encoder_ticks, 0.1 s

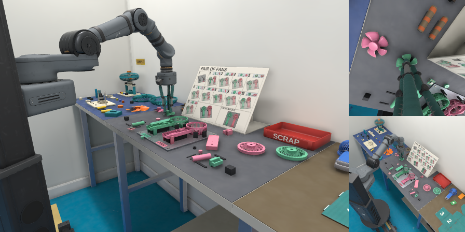R joints 26 -13 61 71 -15 56 -70, 654 -174 34, 0 0 -100, 67 -74 0, 21. Torso joints 776. Base. Camera -408 -688 319, 88 40 -26, 40 -91 -3
2342,1902,2746,2856,1876,2683,1252,21,776,0,0,2048

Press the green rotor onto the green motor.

2361,1896,2686,2908,1873,2692,1225,9,776,0,0,2048
